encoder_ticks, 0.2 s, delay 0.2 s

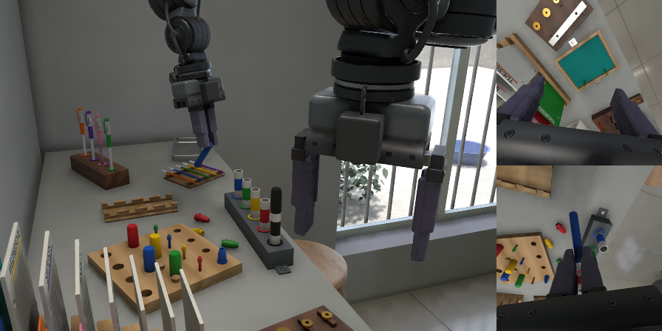R joints -26 84 -63 110 3 -12 15, 54 -410 157, 7 22 -97, -95 32 0, 12. L joints 15 -9 -29 77 -6 -95 36, 463 -13 239, 0 0 -100, 0 100 0, 94. Torso joints 699. Base. Camera 860 63 442, -85 -40 -34, -43 90 1
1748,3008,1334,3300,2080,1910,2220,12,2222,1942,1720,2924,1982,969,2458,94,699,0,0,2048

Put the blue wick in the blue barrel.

1726,3010,1314,3245,2129,2157,2135,8,2223,1942,1719,2923,1982,969,2458,94,699,0,0,2048
